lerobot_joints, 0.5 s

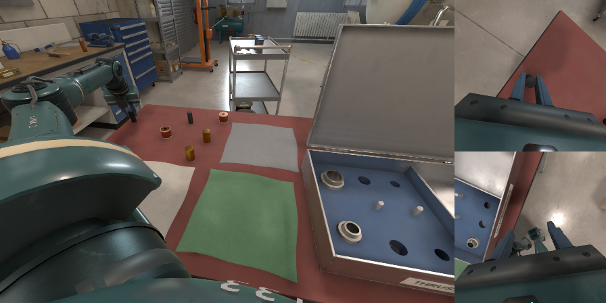R joints 133 64 -111 129 -75 91 -98, 358 -257 170, 17 -6 -98, -35 -94 -1, 68. L joints 79 87 -82 43 86 -67 15, 325 825 42, 18 31 -93, 85 -53 -2, 20. Torso joints 278. Base. Head 43 40. Camera 91 58 415, 56 52 -64, 68 -73 0
{"right_j1.pos": 132.6, "right_j2.pos": 64.4, "right_j3.pos": -111.0, "right_j4.pos": 128.9, "right_j5.pos": -75.3, "right_j6.pos": 91.4, "right_j7.pos": -98.0, "right_grip.pos": 62, "left_j1.pos": 78.9, "left_j2.pos": 86.8, "left_j3.pos": -81.9, "left_j4.pos": 42.7, "left_j5.pos": 85.7, "left_j6.pos": -67.5, "left_j7.pos": 14.7, "left_grip.pos": 18, "t1.pos": 277.6, "forward.pos": 0.0, "left.pos": 0.0, "turn_left.pos": 0.0, "pan.pos": 43.1, "tilt.pos": 40.0}

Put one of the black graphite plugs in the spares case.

{"right_j1.pos": 132.7, "right_j2.pos": 64.6, "right_j3.pos": -111.0, "right_j4.pos": 128.9, "right_j5.pos": -75.3, "right_j6.pos": 91.4, "right_j7.pos": -98.0, "right_grip.pos": 62, "left_j1.pos": 80.9, "left_j2.pos": 88.5, "left_j3.pos": -80.0, "left_j4.pos": 46.3, "left_j5.pos": 82.6, "left_j6.pos": -70.6, "left_j7.pos": 16.4, "left_grip.pos": 13, "t1.pos": 277.6, "forward.pos": -0.1, "left.pos": 0.1, "turn_left.pos": 0.0, "pan.pos": 43.0, "tilt.pos": 40.0}
